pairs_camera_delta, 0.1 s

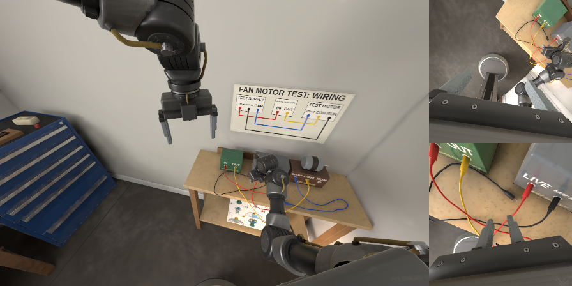R 226 212 817, -6 57 82, 92 -28 26, 28. L -64 -19 401, 0 76 65, 98 -14 17, 110. Camera 771, 0 -76 -65

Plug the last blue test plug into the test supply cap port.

R: position x=+60 y=+24 z=-21 rotation rx=-0.3 ry=-5.3 rz=-8.4 | L: position x=+0 y=+0 z=+0 rotation rx=+0.1 ry=+0.0 rz=+0.0
